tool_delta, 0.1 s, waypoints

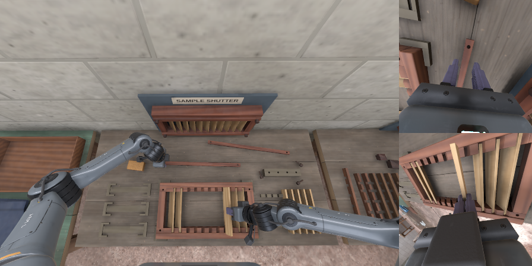R 140 816 -63, -42 91 3, 91 42 2, 7. L -197 887 176, 0 100 0, 1 0 100, 34. Base. Head 0 69. Camera 943, 0 93 36, 100 0 0

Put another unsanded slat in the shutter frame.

R501433533514501499493 L499499499500500500500 B500500500 E502500
